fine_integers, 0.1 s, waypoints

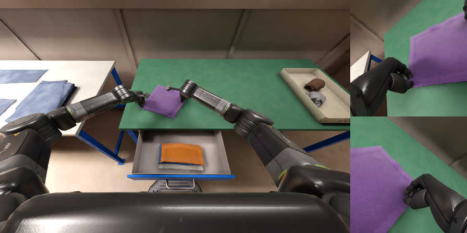R 613 -46 837, 3 7 -100, 99 -10 2, 6, tips 15 36 125, 21 58 125, 4 57 125, -13 58 122, -28 60 110. L 566 212 837, 0 -5 -100, -100 2 0, 6, tips 14 -36 124, 21 -57 125, 4 -58 125, -13 -58 122, -28 -59 109. Base. Head 0 54. Camera 72 2 1415, 57 0 -82, 0 -100 0
61275,-4559,83742,-22993,-20871,-1107,609,1489,3623,12471,2075,5759,12528,368,5704,12512,-1262,5811,12181,-2751,6025,10955,56635,21158,83745,21679,-22209,623,646,1439,-3605,12427,2078,-5730,12540,372,-5771,12528,-1263,-5811,12173,-2782,-5943,10884,0,0,0,-2,9476

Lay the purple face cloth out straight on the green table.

61116,-6302,83334,-22703,-21117,-999,722,1405,3541,12427,2065,5700,12541,421,5796,12535,-1264,5808,12184,-2759,6019,10957,54755,18917,83766,22106,-21759,621,639,1471,-3569,12441,2077,-5725,12542,368,-5787,12610,-1264,-5805,12175,-2764,-5981,10884,-22,-1,-2,30,9473
